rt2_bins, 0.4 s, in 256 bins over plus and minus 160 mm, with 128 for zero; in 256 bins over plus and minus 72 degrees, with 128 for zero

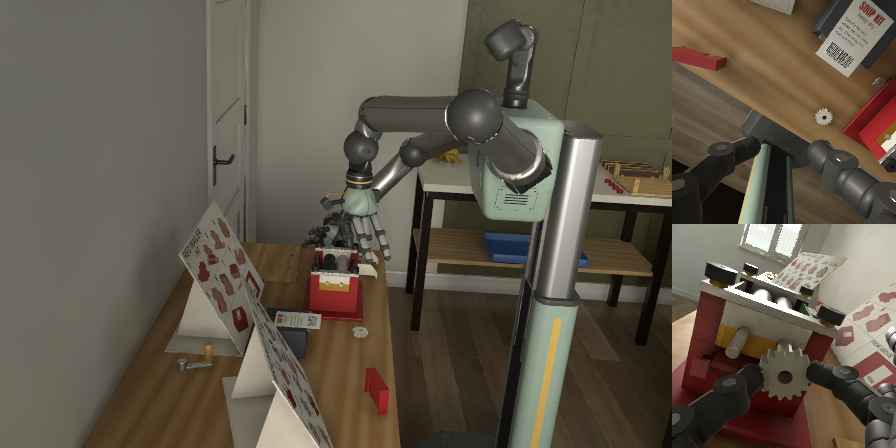R 507 -178 95, 2 100 0, 90 -2 43, 28, tips 0 -23 144, 23 78 145, 0 23 146, -23 77 145. L 440 297 308, -1 0 -100, 50 -87 0, 34, tips 0 27 145, 23 -103 129, 0 -25 147, -23 -103 129. Base. Camera 467 1764 909, 1 -94 -35, -100 -4 6

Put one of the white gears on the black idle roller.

0 126 133 129 128 128 128 228 128 128 128 128 128 128 128 128 128 128 128 128 128 128 128 128 128 128 188 128 128 128 128 128 128 128 128 128 128 128 128 128 128 128
